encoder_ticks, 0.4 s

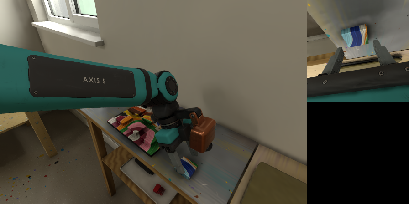R joints 11 -2 116 -33 66 97, 588 -215 42, -4 -49 -87, 100 -8 0, 66. Camera 282 -316 448, 68 49 -55, 58 -81 0
2174,2024,3364,1678,2803,3147,66

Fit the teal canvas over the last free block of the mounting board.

2174,2032,3385,1671,2779,3165,66
